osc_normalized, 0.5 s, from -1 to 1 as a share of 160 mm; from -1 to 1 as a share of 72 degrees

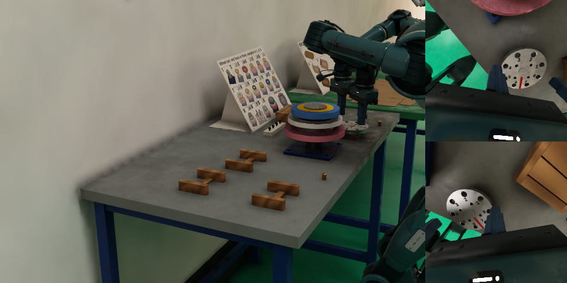R 377 -224 76, -2 4 -100, 69 -72 -5, 0. L 276 -118 78, 3 -2 -100, 71 -71 3, 0. Base. Camera -165 1730 620, 47 -83 -31, -88 -48 -3

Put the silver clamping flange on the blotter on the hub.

[-0.003, -0.011, -0.054, -0.004, -0.003, 0.005, 1.00, -0.004, -0.008, -0.055, 0.000, -0.001, 0.005, 0.98, 0.000, 0.000, 0.000]
